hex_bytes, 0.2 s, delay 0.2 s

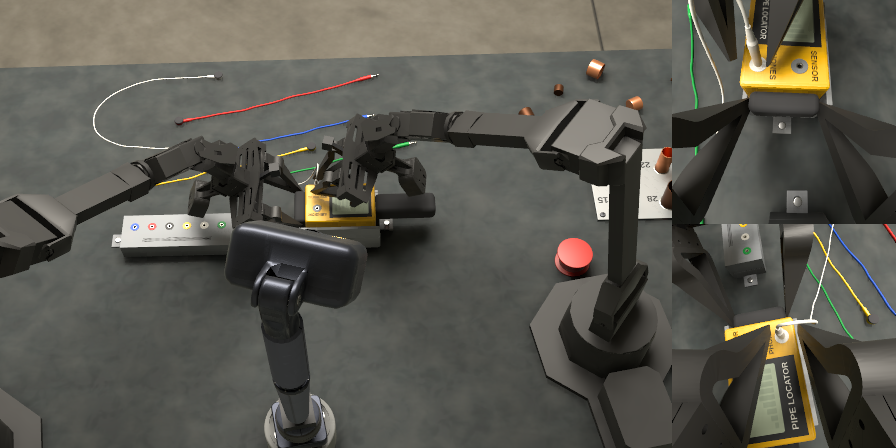R -67 1262 882, -63 77 5, 12 3 99, 25. L -110 1289 857, 68 73 0, 0 0 -100, 60. Camera 2167, -3 84 54, 100 3 0

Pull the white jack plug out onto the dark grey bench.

800800800800800800A748008008008008008002BD
